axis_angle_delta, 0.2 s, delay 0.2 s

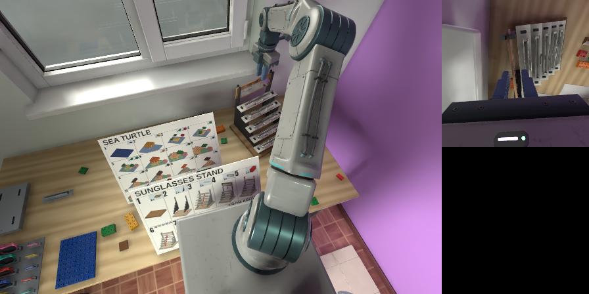R 663 -215 285, 0 0 -100, -96 -29 0, 22. Base. Head -14 57. Camera -9 133 871, 52 -13 -84, -25 -97 0

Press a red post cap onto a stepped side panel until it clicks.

position: -3.8 -2.0 2.8; rotation: 0.04 -0.02 -1.00 10.3
base: 0.0 0.0 0.0
